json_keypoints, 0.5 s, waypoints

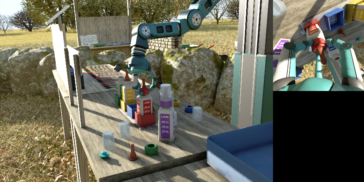R 601 90 963, -21 -15 -97, -75 -60 26, 42, tips 0 -27 151, 26 15 152, -25 15 152. Base. Camera 1011 1094 1250, -34 -90 -26, -93 36 -5
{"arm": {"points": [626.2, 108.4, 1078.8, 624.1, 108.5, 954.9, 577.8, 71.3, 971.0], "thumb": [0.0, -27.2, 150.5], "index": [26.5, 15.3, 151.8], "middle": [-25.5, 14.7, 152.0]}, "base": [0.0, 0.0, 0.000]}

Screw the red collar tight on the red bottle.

{"arm": {"points": [629.3, 100.4, 1079.7, 620.4, 96.6, 957.9, 578.9, 81.4, 970.0], "thumb": [0.0, -7.7, 142.3], "index": [-3.7, -1.5, 135.1], "middle": [4.4, -1.0, 134.9]}, "base": [0.1, 0.0, 0.000]}
